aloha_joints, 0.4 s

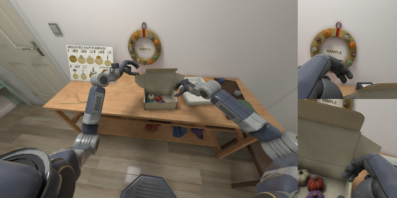R joints 45 71 -79 89 55 -47 52, 626 -107 956, 16 46 -87, 98 1 18, 35, tips 15 22 124, 24 72 125, 6 71 125, -10 40 66, -22 39 59. L joints 29 44 -26 89 52 -50 26, 663 153 1079, 45 -74 -50, -87 -24 -43, 35, tips 15 -22 124, 24 -71 125, 6 -72 126, -10 -41 64, -22 -39 59. Torso joints 535. Base. Camera 114 10 1398, 69 9 -72, 12 -99 0
[0.508, 0.762, -0.449, 1.554, 0.910, -0.876, 0.452, 0.36, 0.015, -0.022, 0.124, 0.024, -0.071, 0.125, 0.006, -0.072, 0.126, -0.010, -0.041, 0.064, -0.022, -0.039, 0.059, 0.777, 1.241, -1.388, 1.547, 0.967, -0.822, 0.910, 0.36, 0.015, 0.022, 0.124, 0.024, 0.072, 0.125, 0.006, 0.071, 0.125, -0.010, 0.040, 0.066, -0.022, 0.039, 0.059, 0.535, 0.000, 0.000, 0.000]

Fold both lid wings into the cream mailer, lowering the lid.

[0.520, 0.809, -0.417, 1.505, 0.793, -1.042, 0.689, 0.36, 0.015, -0.022, 0.124, 0.024, -0.072, 0.125, 0.005, -0.072, 0.126, -0.010, -0.040, 0.066, -0.021, -0.039, 0.059, 0.789, 1.248, -1.204, 1.274, 1.408, -0.815, 0.609, 0.36, 0.015, 0.022, 0.124, 0.024, 0.072, 0.125, 0.006, 0.071, 0.125, -0.010, 0.040, 0.066, -0.022, 0.039, 0.059, 0.535, 0.000, 0.000, 0.000]
